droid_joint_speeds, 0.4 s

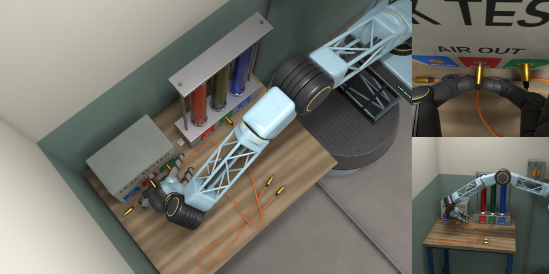R joints 5 69 9 56 130 -64 27, 955 -169 51, 4 -58 -82, -100 1 -5, 8, tips 0 -20 160, 30 125 156, 0 12 159, -30 125 156. Torso joints 474. Base. Camera 993 133 1448, -19 -22 -96, -76 65 0

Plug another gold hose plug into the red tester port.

[-0.05, 0.11, 0.01, -0.21, 0.09, -0.21, 0.12, 0.89, 0.000, -0.002, -0.005, 0.000, -0.009, 0.009, 0.000, 0.015, 0.001, 0.000, 0.000, 0.000, 0.001, 0.000, 0.000, 0.002]
